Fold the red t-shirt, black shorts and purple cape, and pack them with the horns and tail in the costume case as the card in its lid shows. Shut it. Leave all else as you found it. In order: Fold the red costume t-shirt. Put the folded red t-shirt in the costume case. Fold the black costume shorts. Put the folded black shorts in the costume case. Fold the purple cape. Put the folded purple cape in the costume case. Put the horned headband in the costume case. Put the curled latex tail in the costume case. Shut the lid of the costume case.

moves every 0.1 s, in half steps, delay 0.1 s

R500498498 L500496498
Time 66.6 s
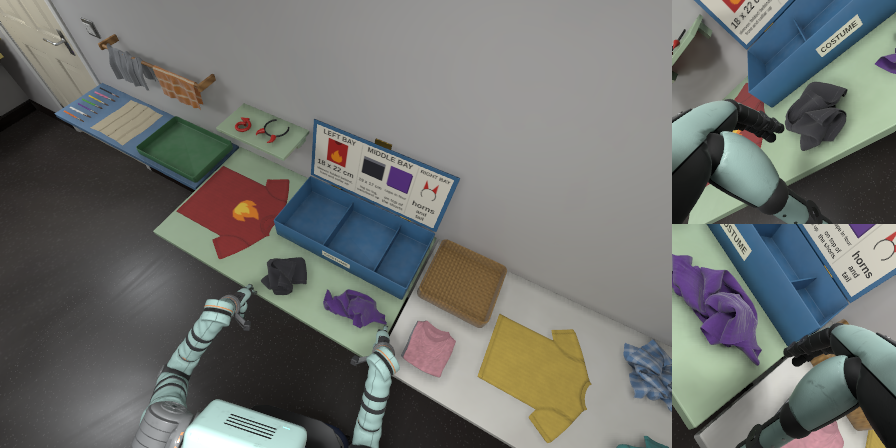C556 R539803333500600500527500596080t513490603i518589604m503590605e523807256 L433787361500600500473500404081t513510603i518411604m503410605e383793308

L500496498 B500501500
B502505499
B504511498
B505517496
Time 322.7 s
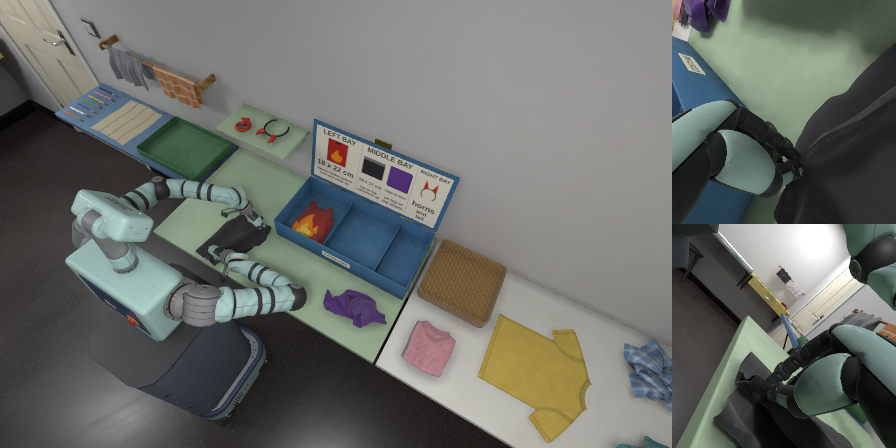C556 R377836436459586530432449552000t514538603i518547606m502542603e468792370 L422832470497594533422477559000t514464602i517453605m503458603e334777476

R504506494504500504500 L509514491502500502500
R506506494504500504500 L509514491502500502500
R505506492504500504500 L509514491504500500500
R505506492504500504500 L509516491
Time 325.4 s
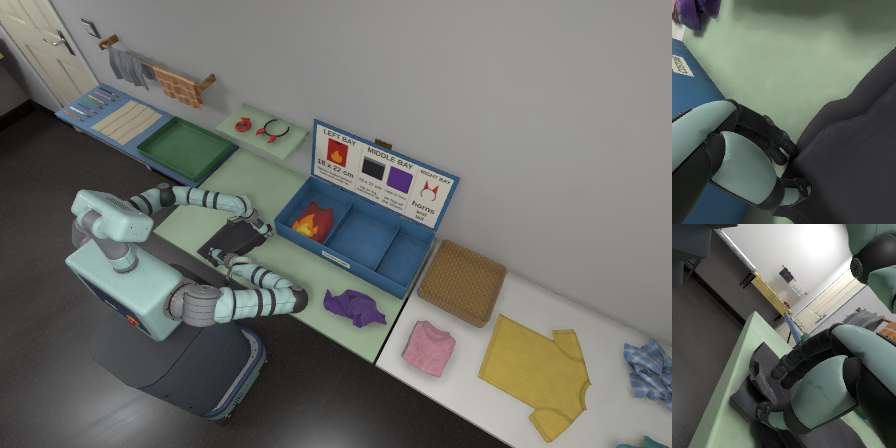C556 R380839434460587530431450552024t513521604i518557606m504558605e470791368 L427840466499594533422479559024t512479605i518442605m504442605e338781472

R507502492496500494500 L511500491
R513502489493500491500 L515500487498502496500
R517502485491500489500t500499500i500501500m500501500 L517500483496502494500t500501500i500499500m500499500
R517502485493500489500 L515498483496500496500
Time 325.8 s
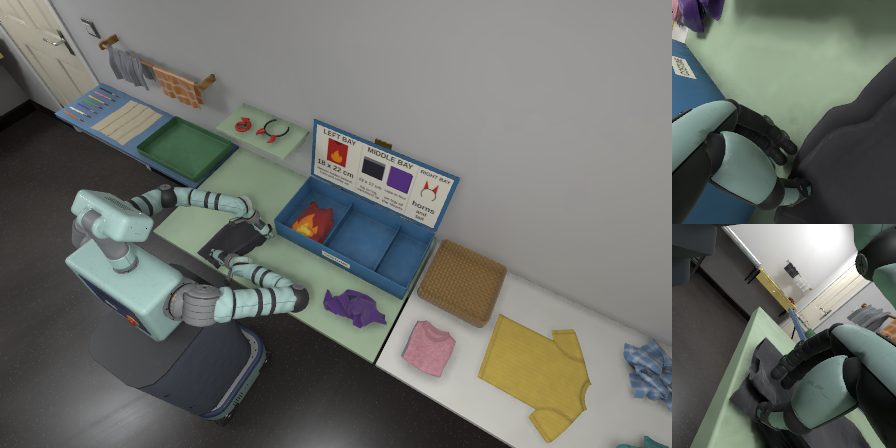C556 R382840432464589527429455554024t513521604i518557606m504558605e471789368 L429840464501595532422481559024t512479605i518442605m504442605e340782470

R517500485495500492500t500498500i500502500 L513498485496500496500i500498500m500499500
R515496485496500494500i500501500 L509496487496500494500m500499500
R515492485498502498500t500497500i500502500m500502500 L503490488496500494500t501502500i499498500m500498500
R515480487498504500500t500497500i500502500m500503500 L499476488496500494500t501503500i499498500m500497500
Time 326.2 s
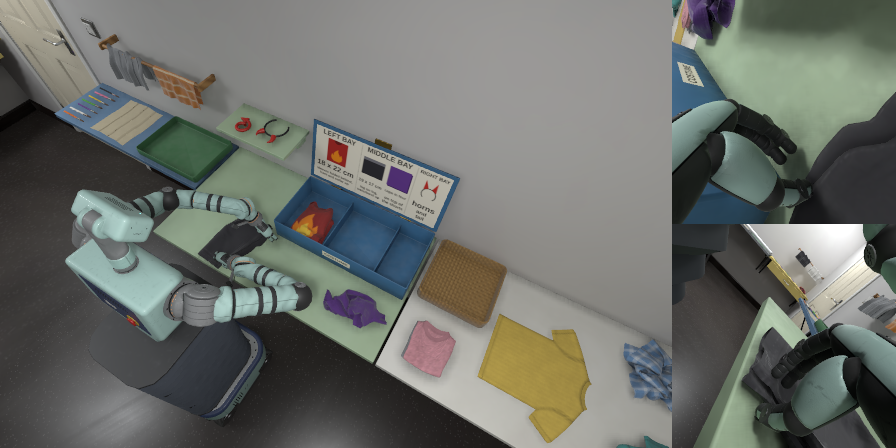C556 R386841429470592523426462556026t512520604i518559606m504559606e473784367 L433840461505596529421486560026t512480605i518441605m504441605e342783469

R513468487500508500500 L495462486496500494500i500498500
R513462485500510498500t500497500i500503500m500503500 L491450485496500496500t500504500i500497500m500497500
R517460483500512498500 L489444485496500496500t500502500
R522460478500516500500t500496500i500504500m500503500 L482442493496500496500t500504500i500497500m500497500
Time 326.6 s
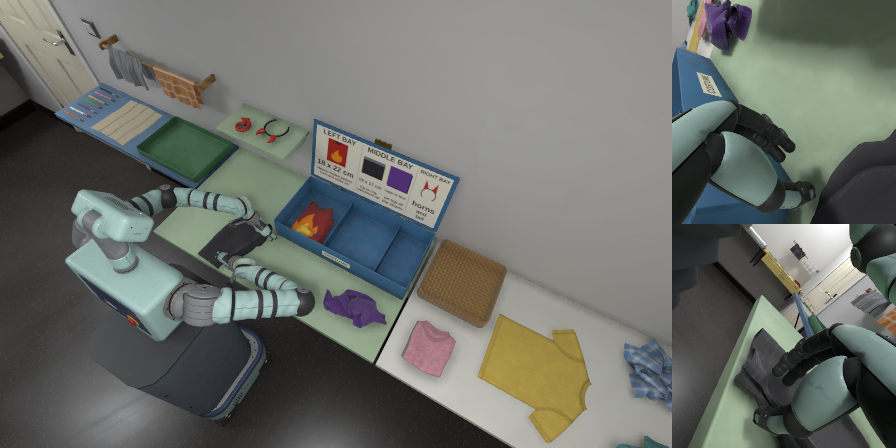C556 R390835426471593524429462560032t512517604i518561606m504562606e476782361 L432833458509596526421491560032t513483605i518438605m503438605e339781471

R522462476500518500500t500498500i500502500 L476442496496500496500t500502500
R516470479500516500500t500497500i500503500m500503500 L476454498496500496500t500503500i500497500m500497500
R509480485500512500500 L480468500
R507484488498510500500 L482474503
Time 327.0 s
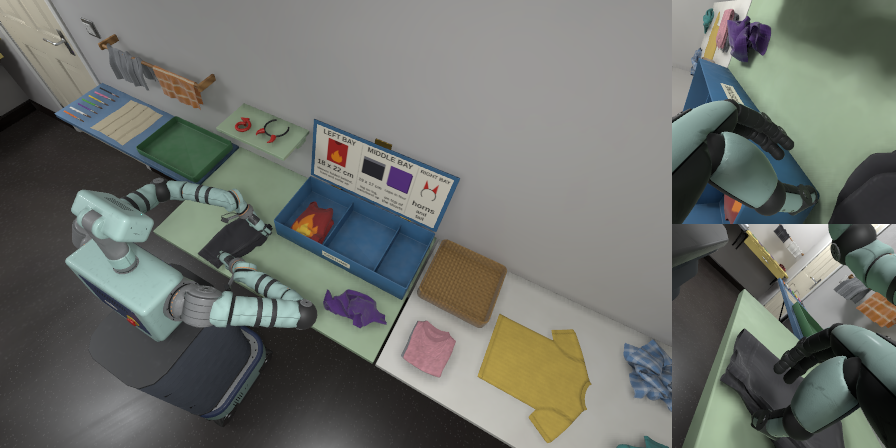C556 R395827421475593528438463569039t512514604i518565606m503565606e478781348 L428821457512596524420495560039t513486605i518435605m503435606e333776476

R505486490500510498500 L482476505498500500500
R494484496502510498500e462576447 L482476503498500498500
R501484490500510500500t501499501i500501500m500501500e404650394 L480474502t500501500i500499500m500499500
R513488483498506500500t501499501e362660385 L464454505498500498500
